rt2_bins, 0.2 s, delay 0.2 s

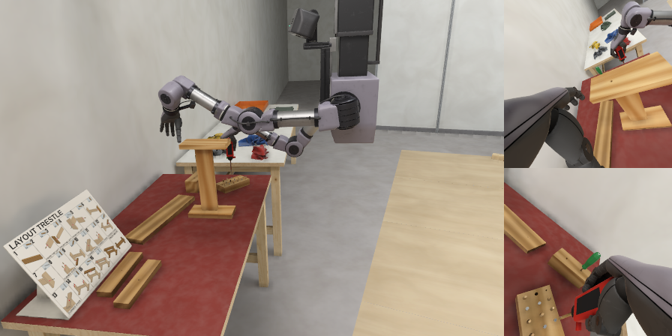R 627 -339 219, 1 -8 -100, 99 -10 2, 33, tips -4 21 122, 22 64 123, 5 72 124, -14 79 122, -32 67 109. L 712 161 425, 0 6 -100, -46 89 6, 96, tips 15 32 111, 28 -125 111, 5 -126 112, -18 -125 109, -44 -119 89. Base. Camera 140 1511 801, 18 -92 -34, -98 -17 -6

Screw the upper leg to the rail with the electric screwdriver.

0 128 128 121 127 128 129 209 128 128 128 128 128 128 128 128 128 128 128 128 128 128 128 128 128 128 128 128 128 0 128 128 128 128 128 128 128 128 128 128 128 128 128 128 128 128 128 128
